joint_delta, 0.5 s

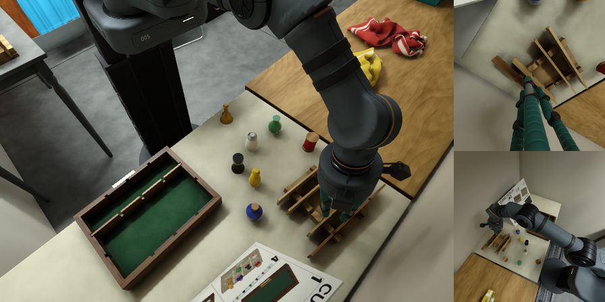R joints -19 16 69 55 -8 53 73, 751 102 87, 17 8 -98, -98 -4 -17, 29. Torso joints 813. Base. Camera 780 -206 672, -45 30 -84, 59 80 -3

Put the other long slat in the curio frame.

R521457568389488538516500 B500500500
